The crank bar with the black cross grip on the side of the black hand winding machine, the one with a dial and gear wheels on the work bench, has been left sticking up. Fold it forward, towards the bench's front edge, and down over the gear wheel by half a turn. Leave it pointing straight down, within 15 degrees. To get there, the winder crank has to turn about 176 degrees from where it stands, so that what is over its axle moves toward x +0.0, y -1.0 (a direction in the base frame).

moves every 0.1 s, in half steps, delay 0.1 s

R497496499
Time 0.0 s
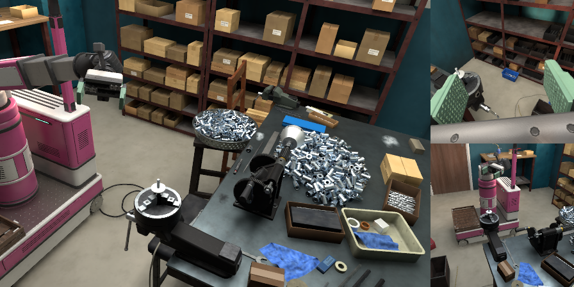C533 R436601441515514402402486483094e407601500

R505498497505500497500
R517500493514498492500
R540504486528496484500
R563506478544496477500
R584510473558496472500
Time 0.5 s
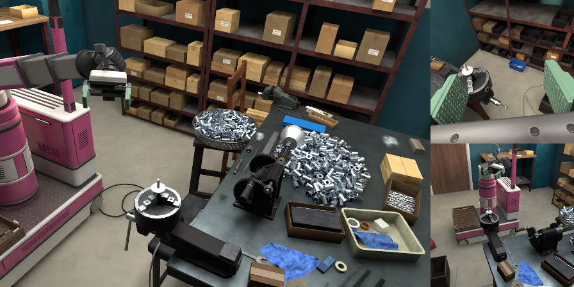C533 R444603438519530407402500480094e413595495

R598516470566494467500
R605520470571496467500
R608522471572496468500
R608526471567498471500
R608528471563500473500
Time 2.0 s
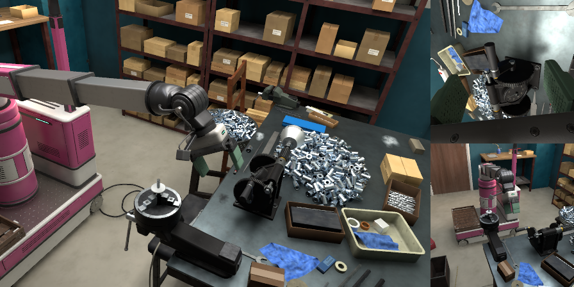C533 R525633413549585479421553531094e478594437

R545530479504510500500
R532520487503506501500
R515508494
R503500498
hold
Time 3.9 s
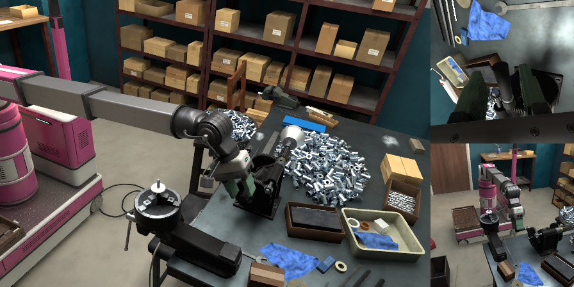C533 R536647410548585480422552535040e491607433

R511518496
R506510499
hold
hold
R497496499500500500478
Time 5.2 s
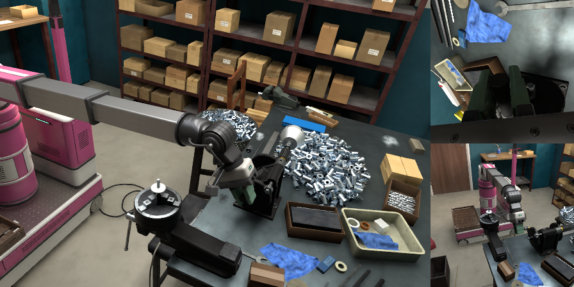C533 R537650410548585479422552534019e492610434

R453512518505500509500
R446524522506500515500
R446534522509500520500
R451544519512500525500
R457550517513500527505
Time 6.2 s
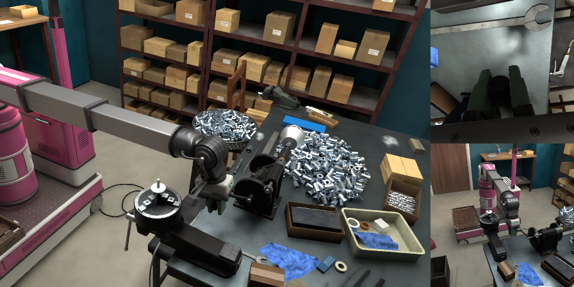C533 R519672418513599494410514540020e493626433

R518560492508500518500
R529548486504498511500
R539532483502498508510
R547514478
R553496477
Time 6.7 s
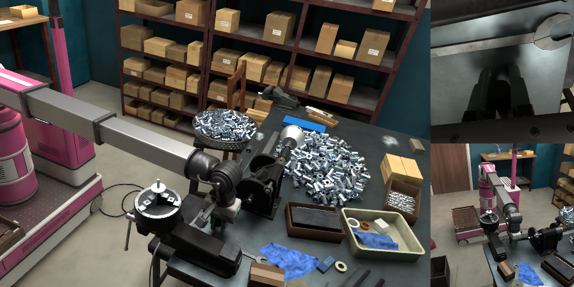C533 R525687416500600500409500541020e504637428

R550486479
R548486480
R534488483500498500491
R519492489
hold
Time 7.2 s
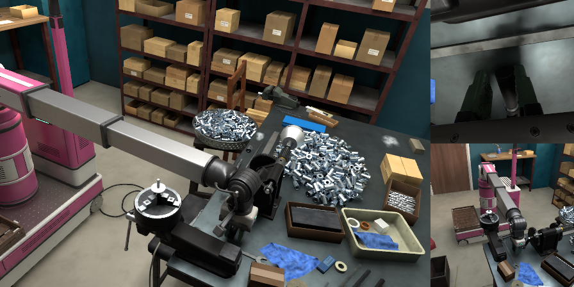C533 R536686411500600500409500540022e514637424

R500494500
hold
hold
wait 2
R497482499499500498529
R497468499498500497540
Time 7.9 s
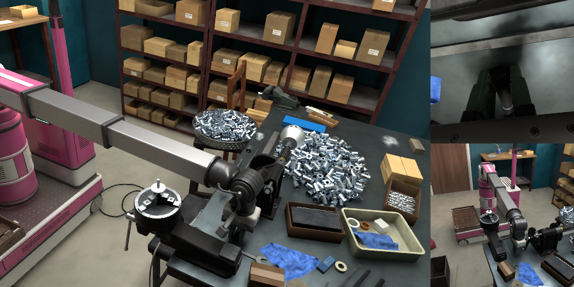C533 R536685411500600500408500540021e514636424

R497446499497500490540
R497430499494500485540
R494414501492500477532
R493410504489500472500
R489410504487500468500
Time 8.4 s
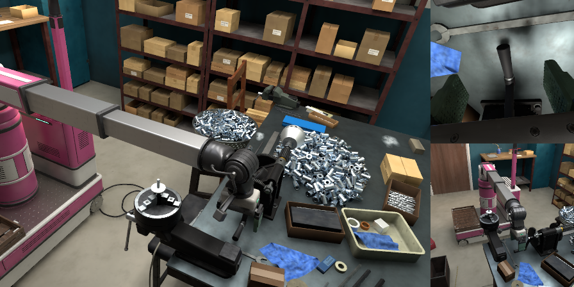C533 R535668411516599493410517540094e506620427

R487410505485500465500
R482414505484500463500
R482420508484500463500
R485438506488500470500
R489460504493500479500
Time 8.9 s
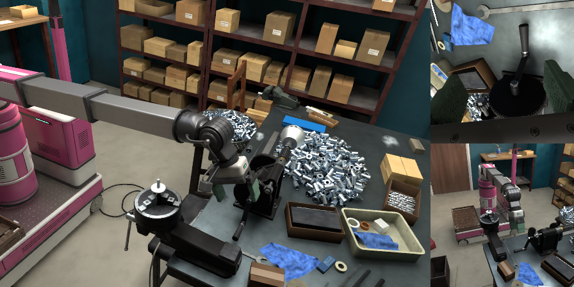C533 R532648413544588481420548535094e489607435

R494478501
hold
hold
hold
hold
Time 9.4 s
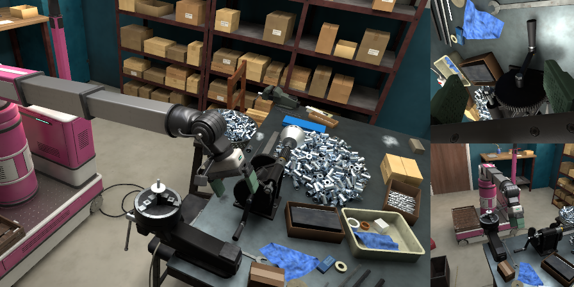C533 R531645413548585479422552534094e486606436

hold
R497496499
hold
hold
hold
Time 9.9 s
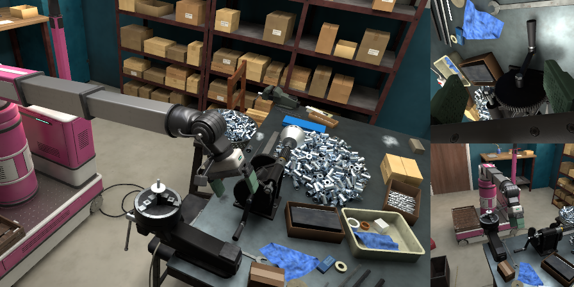C533 R531645413548586479422552534094e486606436

done
